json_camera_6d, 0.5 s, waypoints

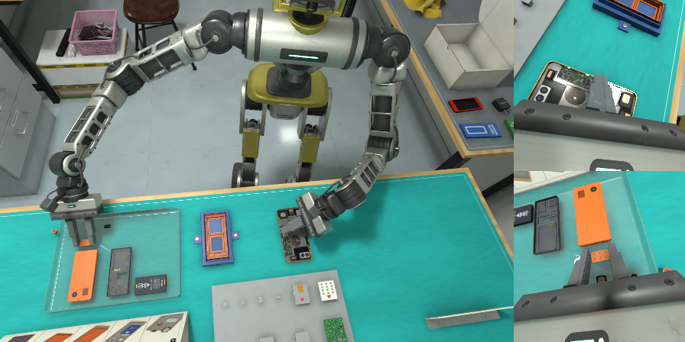R -458 185 798, 6 97 25, -99 9 -11, 29. L 83 166 846, -72 52 46, -32 -84 44, 0. Base. Camera 840, 6 -48 -88
{"right": {"position": [-0.458, 0.185, 0.798], "rotation": [0.133, 0.245, -0.960, -0.990, 0.087, -0.115], "gripper": 0.029}, "left": {"position": [0.083, 0.166, 0.846], "rotation": [-0.618, -0.172, -0.767, -0.317, -0.838, 0.443], "gripper": 0.000}, "base": [0.000, 0.000, 0.000]}

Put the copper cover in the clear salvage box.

{"right": {"position": [-0.458, 0.189, 0.804], "rotation": [0.133, 0.246, -0.960, -0.990, 0.086, -0.116], "gripper": 0.044}, "left": {"position": [0.084, 0.170, 0.854], "rotation": [-0.631, -0.157, -0.760, -0.316, -0.842, 0.437], "gripper": 0.000}, "base": [0.000, 0.000, 0.000]}
